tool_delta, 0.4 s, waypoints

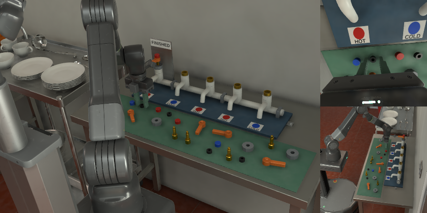R -156 875 1364, 0 100 0, 83 0 -56, 31. Base. Camera 894, -5 55 83, 100 9 0

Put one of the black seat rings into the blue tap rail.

R500500499501500500476 B500500500
